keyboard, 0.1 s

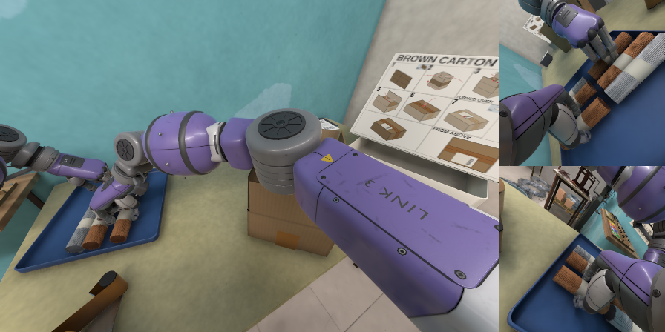R -319 370 263, -2 100 7, -95 0 -30, 11, tips 15 32 124, 16 71 125, 6 44 65, -10 41 58. L -447 368 369, -7 97 24, -97 -1 -26, 12, tips 15 -30 124, 14 -69 125, 7 -44 63, -10 -43 56. Base. Camera 390, 0 60 80, 100 0 0

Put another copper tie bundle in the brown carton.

R> r1 x11 thumb 1 1 0 middle 0 1 -1 L> r1 x12
